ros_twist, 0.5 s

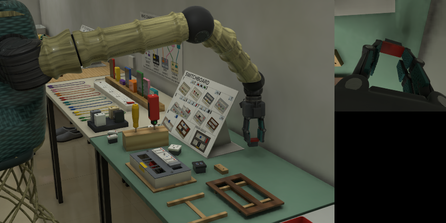R 924 -362 85, -5 -11 -99, 86 -51 1, 44. Base. Camera -430 -1473 789, 60 73 -32, 77 -64 -2

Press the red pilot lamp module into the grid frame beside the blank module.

twist: {linear: {x: -0.232, y: -0.061, z: 0.118}, angular: {x: -0.01, y: 0.01, z: 0.55}}
gripper: {position: 0.034}
cmd_vel: {linear: {x: 0.000, y: 0.000}, angular: {z: 0.002}}
